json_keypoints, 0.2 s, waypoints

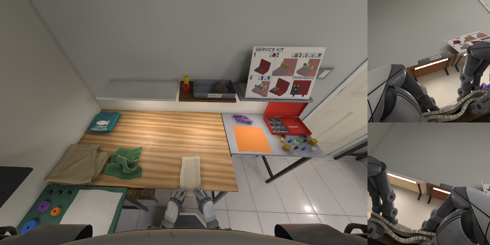R 305 -78 11, 79 37 -49, 53 -2 85, 7, tips 16 35 135, 25 56 136, 7 59 137, -11 59 132. L 300 -2 11, 75 -44 -48, -53 3 -85, 9, tips 16 -32 134, 25 -57 136, 6 -58 136, -11 -57 132. Base. Head 0 48. Camera 130 -1 837, 67 0 -74, 0 -100 0
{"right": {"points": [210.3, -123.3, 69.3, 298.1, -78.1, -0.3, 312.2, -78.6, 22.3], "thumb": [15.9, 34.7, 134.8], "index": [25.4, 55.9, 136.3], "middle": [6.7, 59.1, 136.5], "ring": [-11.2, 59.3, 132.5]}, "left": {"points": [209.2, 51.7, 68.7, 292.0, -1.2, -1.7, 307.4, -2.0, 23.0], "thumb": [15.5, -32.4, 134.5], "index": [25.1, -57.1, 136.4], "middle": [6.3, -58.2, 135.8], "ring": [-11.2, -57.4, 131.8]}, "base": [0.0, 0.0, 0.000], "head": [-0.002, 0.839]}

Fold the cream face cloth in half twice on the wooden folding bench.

{"right": {"points": [208.8, -123.5, 66.6, 298.1, -78.4, -0.4, 308.8, -78.8, 16.5], "thumb": [16.9, 41.5, 134.3], "index": [25.1, 50.8, 135.1], "middle": [6.7, 51.6, 135.0], "ring": [-11.2, 54.3, 131.5]}, "left": {"points": [207.6, 51.4, 66.3, 292.7, -1.6, -0.3, 303.3, -2.2, 16.7], "thumb": [16.5, -38.2, 134.5], "index": [25.0, -52.0, 135.7], "middle": [6.3, -52.1, 135.8], "ring": [-11.2, -51.9, 131.3]}}
